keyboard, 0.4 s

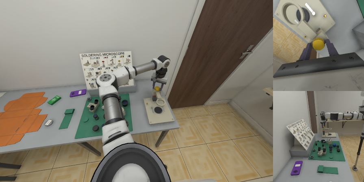R 166 501 523, 0 100 0, -92 0 39, 49. Base. Camera 672, 0 72 70, 100 0 0

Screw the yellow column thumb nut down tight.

> q48
